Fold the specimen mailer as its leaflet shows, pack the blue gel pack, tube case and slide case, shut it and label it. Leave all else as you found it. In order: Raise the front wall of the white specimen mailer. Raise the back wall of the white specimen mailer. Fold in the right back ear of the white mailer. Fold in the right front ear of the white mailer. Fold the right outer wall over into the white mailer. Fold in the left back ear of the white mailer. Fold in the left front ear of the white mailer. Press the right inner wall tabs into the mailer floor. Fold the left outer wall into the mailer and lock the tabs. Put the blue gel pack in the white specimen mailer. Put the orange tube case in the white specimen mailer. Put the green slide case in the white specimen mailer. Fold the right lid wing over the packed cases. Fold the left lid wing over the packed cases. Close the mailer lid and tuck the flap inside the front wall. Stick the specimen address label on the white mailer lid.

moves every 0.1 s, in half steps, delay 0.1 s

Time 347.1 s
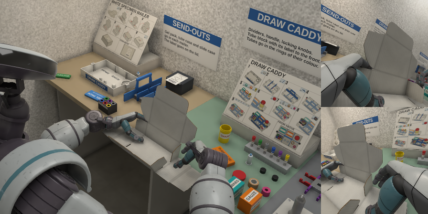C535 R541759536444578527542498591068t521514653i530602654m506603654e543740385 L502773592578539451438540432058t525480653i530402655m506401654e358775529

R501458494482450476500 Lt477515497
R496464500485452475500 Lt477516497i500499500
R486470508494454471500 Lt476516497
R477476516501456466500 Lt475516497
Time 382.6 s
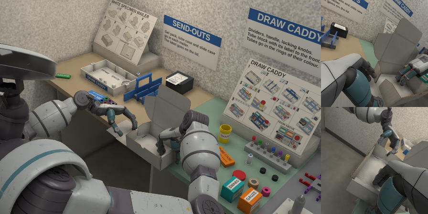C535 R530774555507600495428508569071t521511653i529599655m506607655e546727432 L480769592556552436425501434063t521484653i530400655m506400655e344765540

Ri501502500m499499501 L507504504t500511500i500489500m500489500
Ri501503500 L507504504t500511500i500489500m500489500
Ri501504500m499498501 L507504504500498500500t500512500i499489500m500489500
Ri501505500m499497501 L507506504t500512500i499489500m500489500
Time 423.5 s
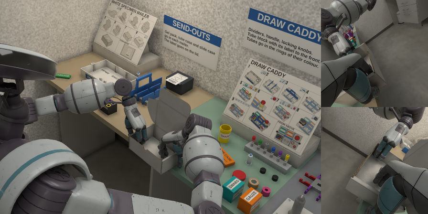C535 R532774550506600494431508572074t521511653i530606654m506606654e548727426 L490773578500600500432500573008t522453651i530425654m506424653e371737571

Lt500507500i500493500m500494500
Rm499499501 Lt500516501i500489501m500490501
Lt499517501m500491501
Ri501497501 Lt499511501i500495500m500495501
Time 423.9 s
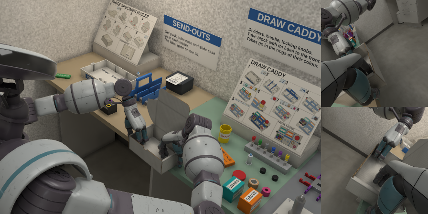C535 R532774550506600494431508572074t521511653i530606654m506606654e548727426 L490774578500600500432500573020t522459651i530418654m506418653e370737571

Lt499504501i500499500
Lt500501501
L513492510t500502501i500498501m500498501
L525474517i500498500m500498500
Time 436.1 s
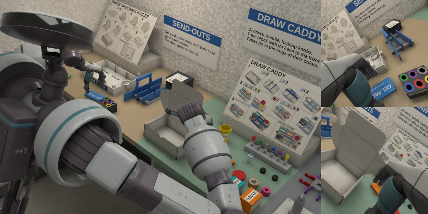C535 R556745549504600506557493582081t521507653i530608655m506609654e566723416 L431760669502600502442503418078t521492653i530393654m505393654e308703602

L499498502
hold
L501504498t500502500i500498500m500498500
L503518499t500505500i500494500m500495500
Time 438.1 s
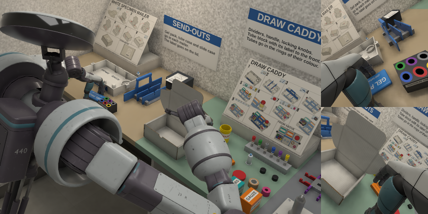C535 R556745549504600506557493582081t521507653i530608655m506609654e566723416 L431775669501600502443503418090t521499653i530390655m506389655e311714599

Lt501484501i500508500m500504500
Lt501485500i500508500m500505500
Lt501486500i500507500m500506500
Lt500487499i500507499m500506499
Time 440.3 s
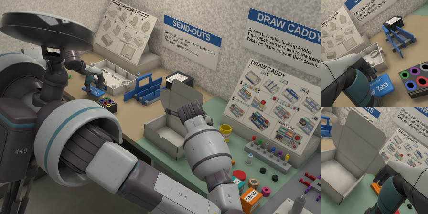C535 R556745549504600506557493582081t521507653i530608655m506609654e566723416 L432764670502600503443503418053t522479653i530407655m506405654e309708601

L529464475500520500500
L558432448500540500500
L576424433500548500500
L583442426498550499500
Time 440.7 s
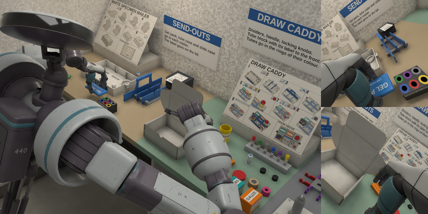C535 R556745549504600506557493582081t521507653i530608655m506609654e566723416 L437757665502600503432504427053t522479653i530407655m506405654e311705603

L588462421498550499500
L591480419500548500500
L595494417498548499500
L596496415498548499500
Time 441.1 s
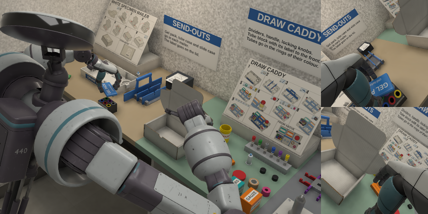C535 R556745549504600505557493582081t521507653i530608655m506609654e566723416 L455749648502600502411503455053t522479653i529407655m506405654e321712608

L595498417498548499500
L595498417500546500500
L595498417500546500500
L593496416498546499500
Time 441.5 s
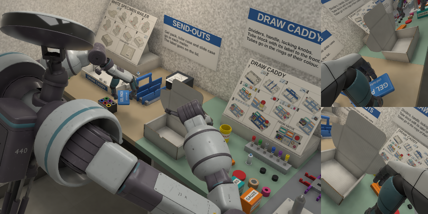C535 R556745549504600505557493582081t521507653i530608655m506609654e566723416 L475749630503600501401503489053t522479653i530407655m506405654e340725613

L592498417498546499500
L592498417498546499500
L593498416498548499500
L592498417500546500500
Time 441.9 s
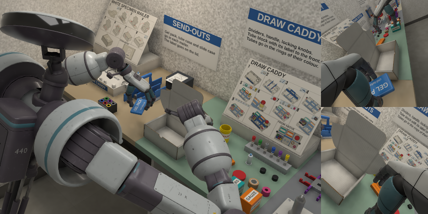C535 R556745549504600505557493582081t521507653i530608655m506609654e566723416 L495748612503600500403503524053t522479653i530407655m506405654e364733616

L592498417500546500500
L592498417500546500500
L592498417500546500500
L587498423500542500500
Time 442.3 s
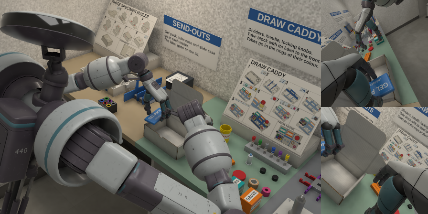C535 R556745549504600505557493582081t521507653i530608655m506609654e566723416 L515748594502600499417502556053t522479653i530407655m506405654e391737616

L554498451498526499500
L519498483498510499500
L497500501
hold
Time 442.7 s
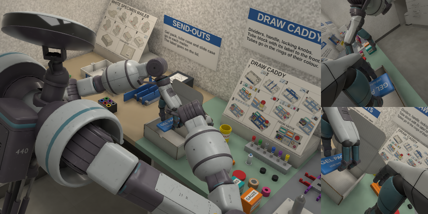C535 R556745549504600506557493582081t521507653i530608655m506609654e566723416 L528748583501600498431502572053t522479653i530407655m506405654e409737613

hold
hold
Lt500486498i500510498
L502500501
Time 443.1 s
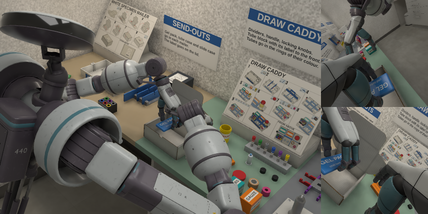C535 R556745549504600506557493582081t521507653i530608655m506609654e566723416 L527748583502600498430503572053t522479653i529407655m506405654e408737613

hold
hold
L500500500
hold
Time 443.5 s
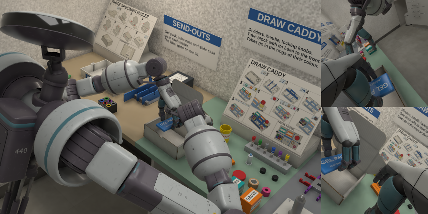C535 R556745549504600506557493582081t521507653i530608655m506609654e566723416 L527748583502600498430503572053t521480653i530407654m506405654e408737613

L504512505
L514534515
L518546517
L516542516
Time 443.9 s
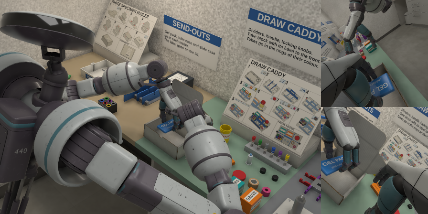C535 R556745549504600506557493582081t521507653i530608655m506609654e566723416 L529753585502600498430503572053t521480653i530407654m506405654e409738613

L510540511501498498500
L504548505
L502556501
L500560500
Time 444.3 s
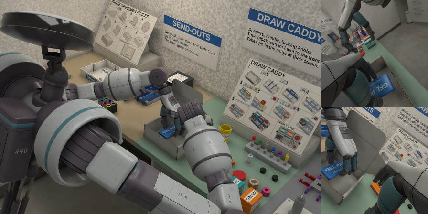C535 R556745549504600506557493582081t521507653i530608655m506609654e566723416 L531763587502600498430503571053t521480653i530407654m506405654e408741610

L500554500
L500542500
L500522500
L500508500
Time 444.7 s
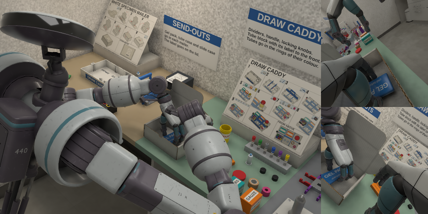C535 R556745549504600506557493582081t521507653i530608655m506609654e566723416 L531774587502600498430503571053t521480653i530407654m506405654e406745608

hold
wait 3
L498498499
hold
hold
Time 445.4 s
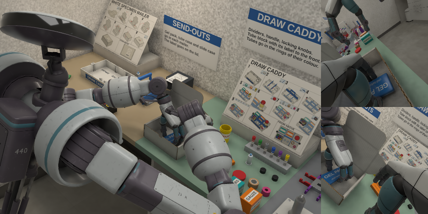C535 R556745549504600506557493582081t521507653i530608655m506609654e566723416 L531774587502600498430503571053t521480653i530407654m506405654e406746607

hold
Lt500493499i500505499m500503499
Lt501500500i500501500m500501500
Lt500501500i500499500m500499500
hold
Lt499500500i500499500m500498500
Lt500501500i500499500m500498500
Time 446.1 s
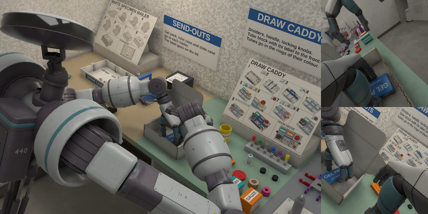C535 R556745549504600506557493582081t521507653i530608655m506609654e566723416 L531774587502600498430503571057t521482653i530406654m506404654e406746607

Lt500505500i500494500m500495500
Li500493500m500495500
Lt500503500
hold
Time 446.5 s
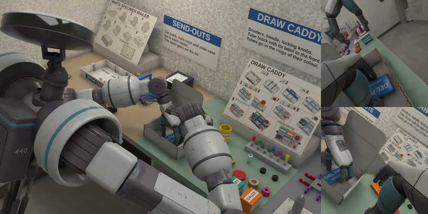C535 R556745549504600506557493582081t521507653i530608655m506609654e566723416 L531774587502600498430503571065t521485653i530401654m506400654e406746607

hold
hold
R541520517499518502500t500497500i500503500m499503500 L500468500
R584538535498536503500 L498434499
R602548543498544503500t500498500 L498420499
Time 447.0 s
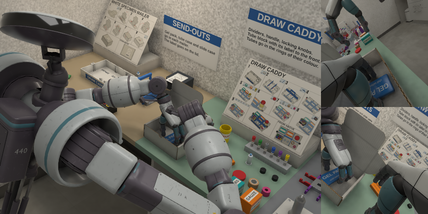C535 R559746550504600505561493579082t521507653i530609655m506609654e566724418 L531772587502600498430503571067t521486653i530398654m506398654e406745608

R602548543497546501500e494526561 L494426494
R600548542497546501500e496522567 L486426487
R593542538497542501500 L476430486500496500500
R559530523498526499500 L458456508499478502500
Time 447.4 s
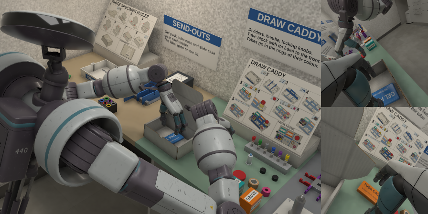C535 R581756559502600502584497555086t521505653i530611655m505612654e565730431 L529754586503600498430503571067t521486653i530398654m506398654e408739612

L447478536498458499500
L438490550499448497500
L436492550499448497500
L437492551498448499500
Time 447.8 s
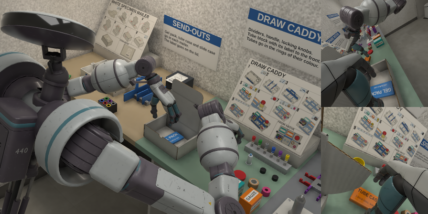C535 R588760562502600501589497545086t521505653i530611655m505612654e564732436 L519748591503600499414504551067t521486653i530398654m506398654e394739614

L440494551498448499500
L441494549501448498500
L438492550501446498500
L438492550501446498500
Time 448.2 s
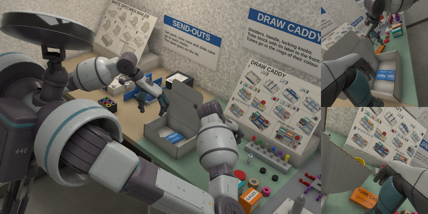C535 R588760562503600501589497545086t521505653i530611655m505612654e564732436 L506747602505600500401505514067t521486653i530398654m506398654e375738615

L438492550501448498500
L438492550500448500500
L440492551500448500500
L440494551501446498500
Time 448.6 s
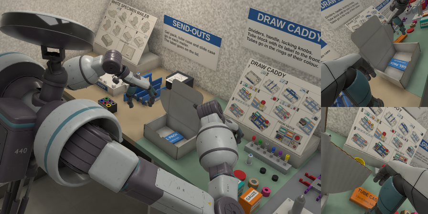C535 R588760562503600501589497545086t521505653i530611655m505612654e564732436 L493745613506600502404506474067t521486653i530398654m506398654e359736613

L443494546501450498500
L465496528500470500500
L489498510
L502502501501498503500
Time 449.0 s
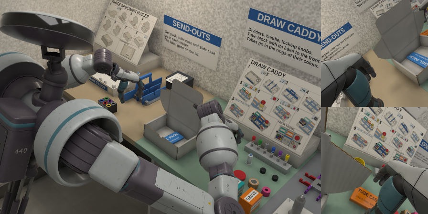C535 R588760562503600501589497545086t521505653i530611655m505612654e564732436 L482743622507600504417508444067t521486653i530398654m506398654e350735611

L503502499
hold
hold
hold
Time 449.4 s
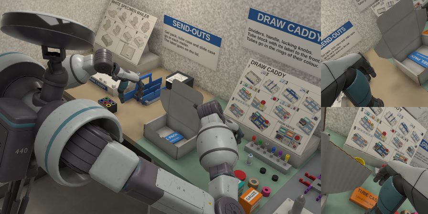C535 R588760562503600501589497545086t521505653i530611655m505612654e564732436 L482743622506600504418507443067t521486653i530398654m506398654e351735611

R501500503
hold
hold
hold
